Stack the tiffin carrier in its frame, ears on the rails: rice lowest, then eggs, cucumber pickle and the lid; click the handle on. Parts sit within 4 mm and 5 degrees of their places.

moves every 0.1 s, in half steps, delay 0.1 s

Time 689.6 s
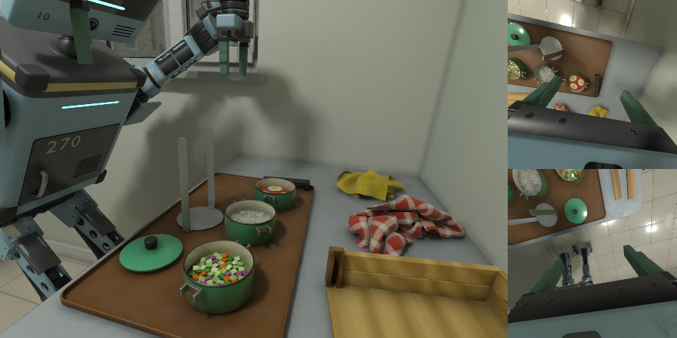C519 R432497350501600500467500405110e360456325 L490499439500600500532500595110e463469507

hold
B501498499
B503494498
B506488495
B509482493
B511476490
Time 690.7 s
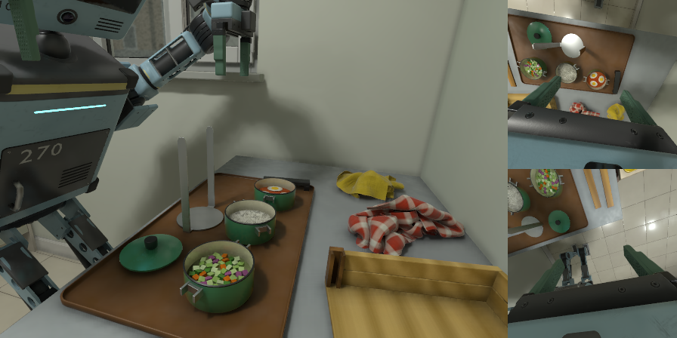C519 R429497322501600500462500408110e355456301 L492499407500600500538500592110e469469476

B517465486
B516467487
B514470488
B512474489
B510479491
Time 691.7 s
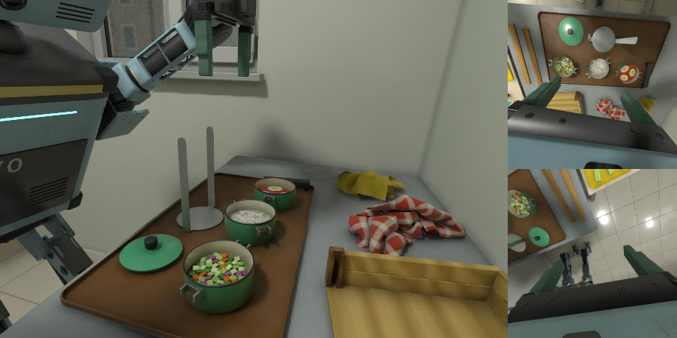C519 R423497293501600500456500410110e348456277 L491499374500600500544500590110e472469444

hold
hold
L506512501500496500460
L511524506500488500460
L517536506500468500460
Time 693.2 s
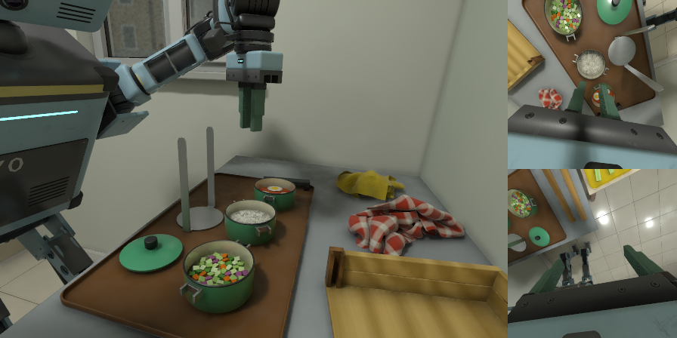C519 R423497293501600500456500410110e348455277 L503525379500600500435500576026e477477450

L519542507500438498500
L519542507500438500500
L519542507500438500500
L521542507500438500500
L519542507500438500500e502506500
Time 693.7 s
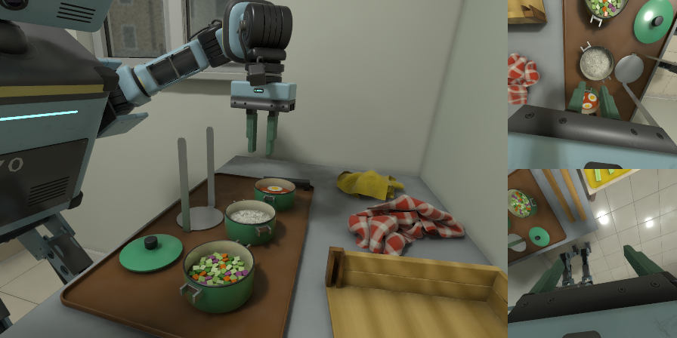C519 R423497293501600500456500410110e348455277 L508536380500600501404500528026e479481451

L519544507500438498500e502506500
L519542507500438498500
L519544507500438500500e511528506
L519546507500442500500
L513548506500456500500
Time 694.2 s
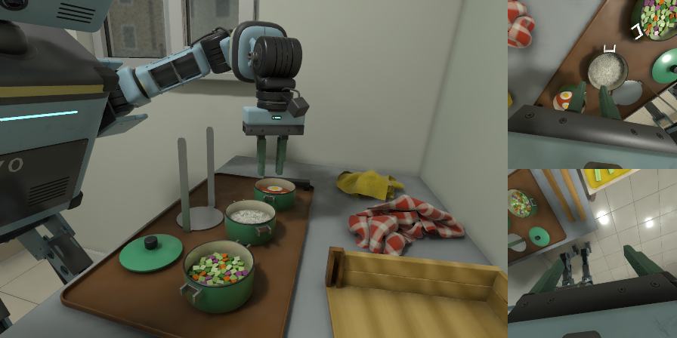C519 R423497293501600500456500410110e348456277 L513548382500600501404500472026e481486451

L510546503500472500500
L506536503500486500500
L502520500
L500510500
L500504500
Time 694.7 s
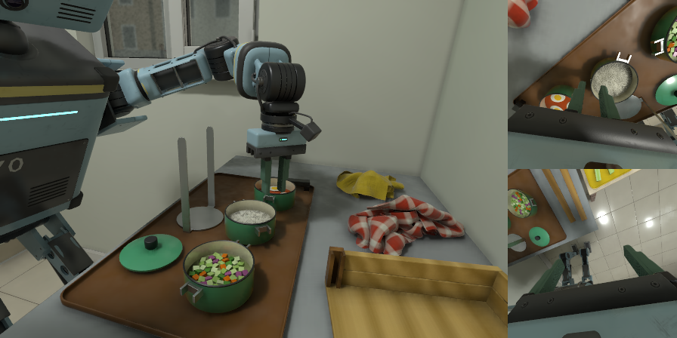C519 R423497293501600500456500410110e348456277 L515556383500600501409500459026e483489451

L500502500
hold
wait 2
L502512502
L502528502498502500500
L502546502
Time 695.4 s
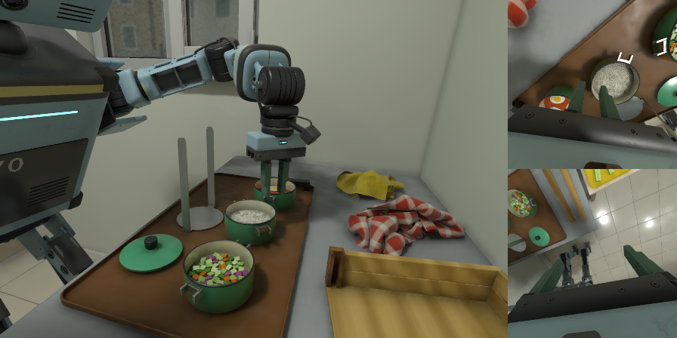C519 R423497293501600500456500410110e348456277 L515559383500600500408500460026e483491451

L500556502
L500548502
L500530500
L500512500
hold
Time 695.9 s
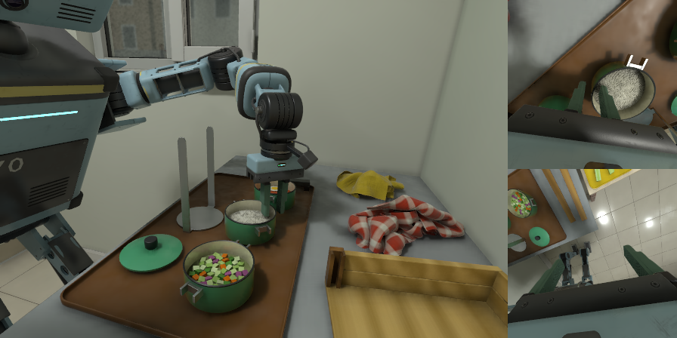C519 R423497293501600500456500410110e348456277 L515569383500600500408500460026e484495451

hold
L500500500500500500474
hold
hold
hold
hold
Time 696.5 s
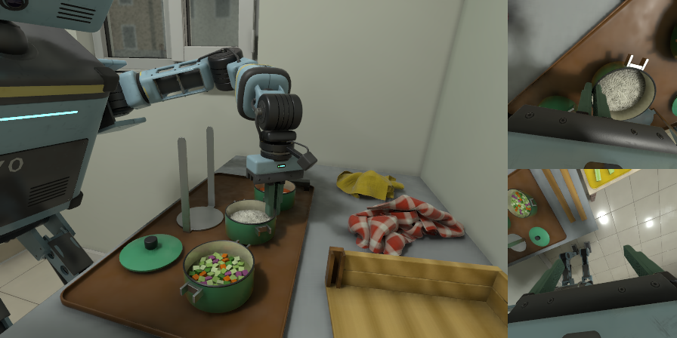C519 R423497293501600500456500410110e348456277 L515569384500600500408500460004e484495451

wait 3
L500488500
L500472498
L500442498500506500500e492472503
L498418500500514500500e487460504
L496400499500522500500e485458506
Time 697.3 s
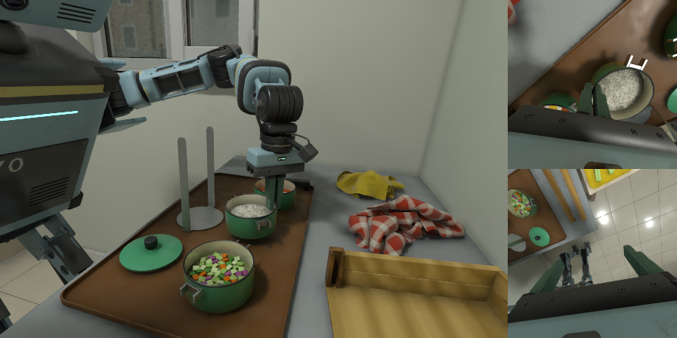C519 R423497293501600500456500410110e348456277 L515561383501600500407501463009e483490452

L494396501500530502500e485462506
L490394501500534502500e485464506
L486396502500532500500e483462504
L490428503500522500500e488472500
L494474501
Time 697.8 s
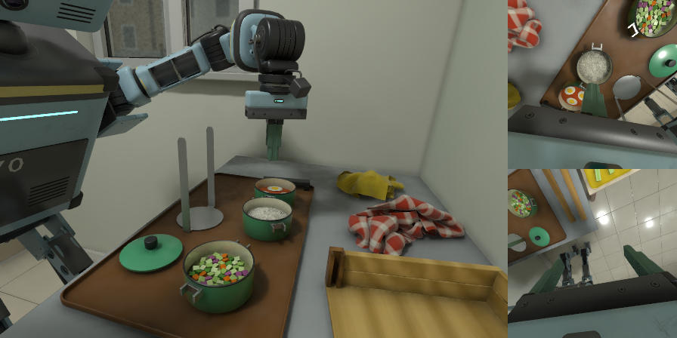C519 R423497293501600500456500410110e348456277 L513533384501600499401501489000e479480453

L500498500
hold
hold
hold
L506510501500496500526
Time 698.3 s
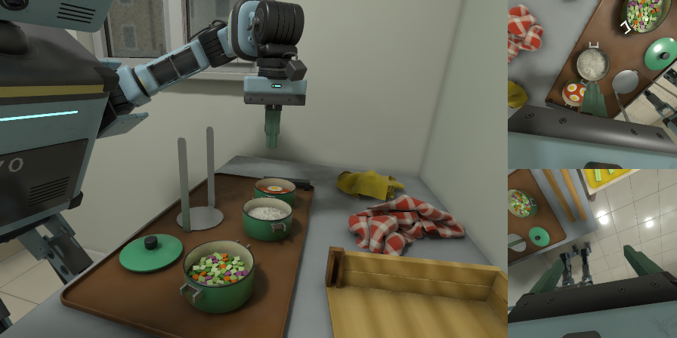C519 R423497293501600500456500410110e348456277 L512532384500600500400500491000e479480453

L514522502500488500500
L528542504500476500500
L539560507500468500500
L547574508500476500500
L545576508500488500500
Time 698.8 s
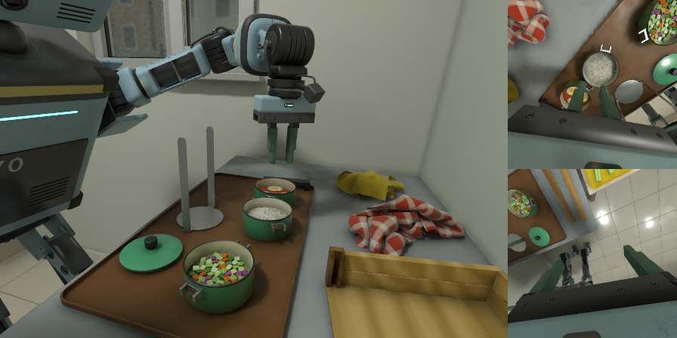C519 R423497293501600500456500410110e348456277 L520544385500600500404500472026e482486451

L532566504
L516550502
L506532501
L502518500
L500508500
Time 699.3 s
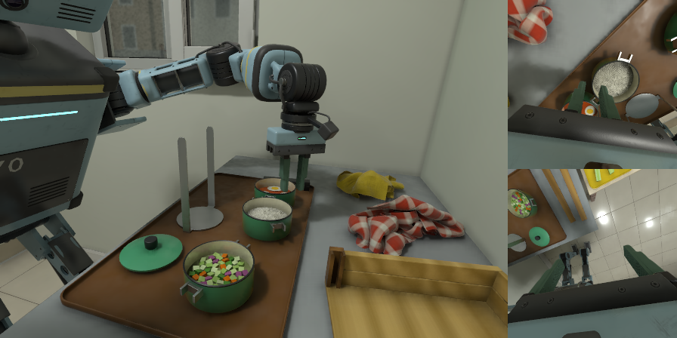C519 R423497293501600500456500410110e348456277 L525556386500600500404500471026e484493450

L498504500
hold
L500500500
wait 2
L500512500e501498494
L500526500
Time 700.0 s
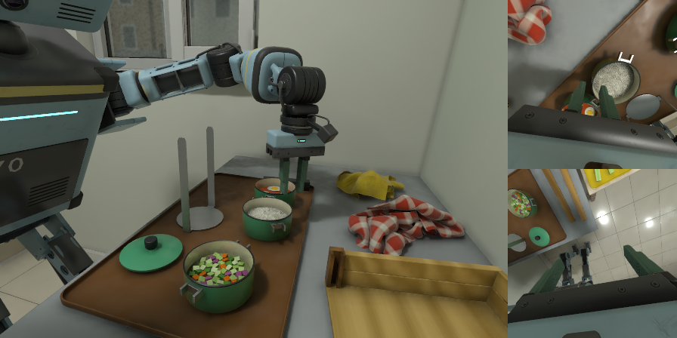C519 R423497293501600500456500410110e348456277 L525557386500600500404500471026e484493450

L498544500
L498556502
L500548502
L500528500
L500512500
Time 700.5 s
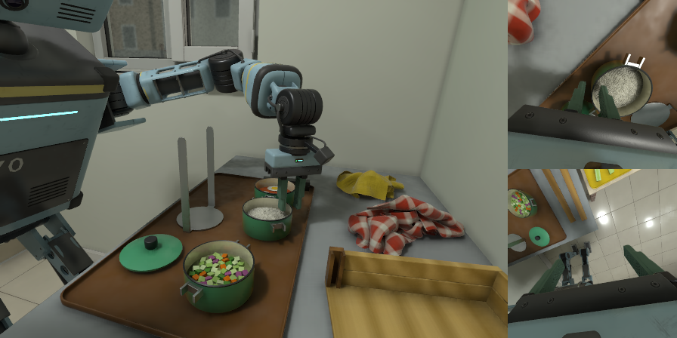C519 R423497293501600500456500410110e348456277 L525568386500600500404500471026e485498450

hold
hold
L500500500500500500474
hold
hold
hold
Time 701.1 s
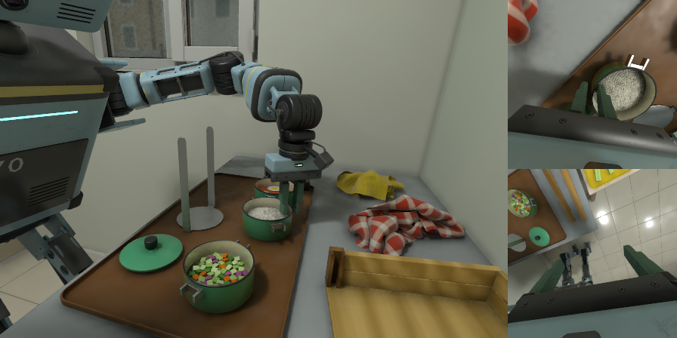C519 R423497293501600500456500410110e348456277 L525569386500600500404500471005e485498450

hold
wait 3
L500488500
L500474500
L498446500500504500500
L498424500500508500500
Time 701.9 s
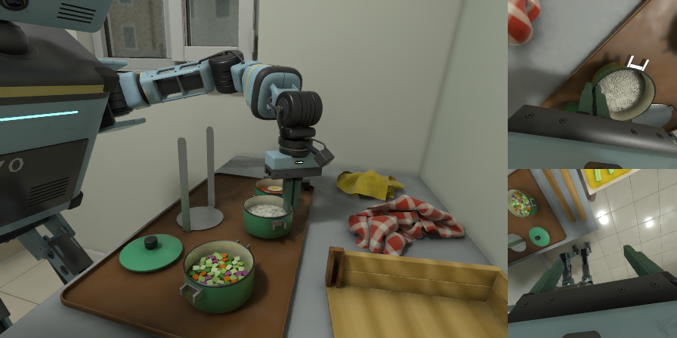C519 R423497293501600500456500410110e348456277 L525566386500600500404500471004e484495450

L494406499500516500500
L490400501500522502500e486454500
L486396500500524502500
L480398499500524500500
L468402500500524500500
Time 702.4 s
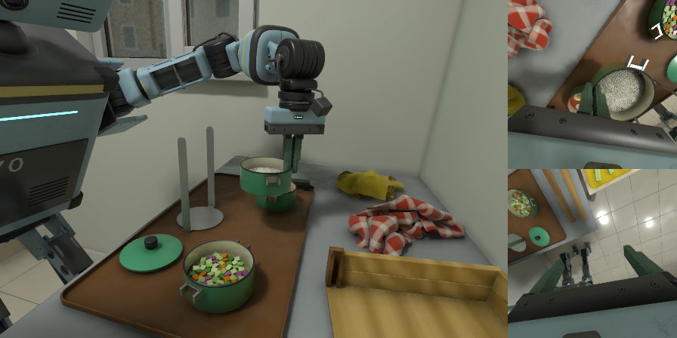C519 R423497293501600500456500410110e348455277 L522540386500600500401500488004e481484451

L457406502502524502500
L443414504502524502500
L431424503500524500500
L419438503500524500500e476464527
L413450504500522502500e482476526
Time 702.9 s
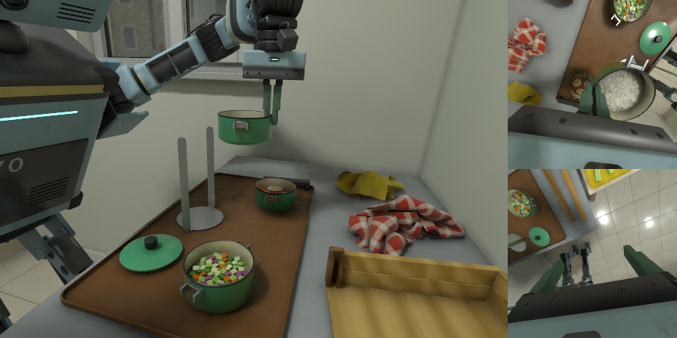C519 R423497293501600500456500410110e348456277 L507517387501600500401501511004e475474456

L411464504500522502500e493494523
L419482505500520502500e497500522
L443508504502512502500
L466526501502506502500e509516509
L486528500e514524504
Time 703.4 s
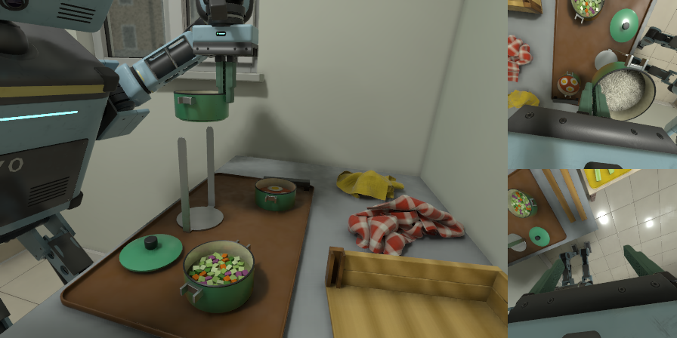C519 R423497293501600500456500410110e348455277 L488513387501600500404501527004e475474461

L496518499e512522502
L500508500500500502500e506512501
L500504500
hold
hold
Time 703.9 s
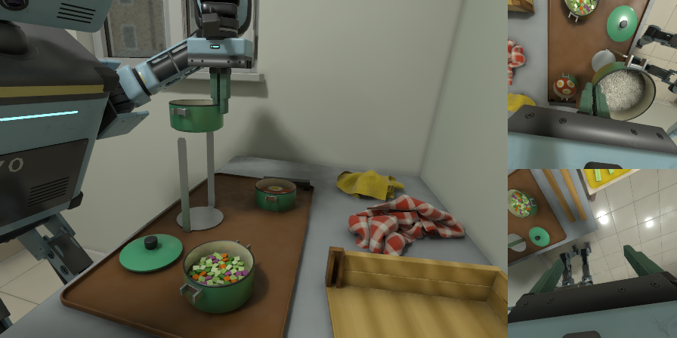C519 R423497293501600500456500410110e348456277 L487517387500600500404500528004e476477461

hold
L500510500
L498522500
L498538500
L500550500500498502500
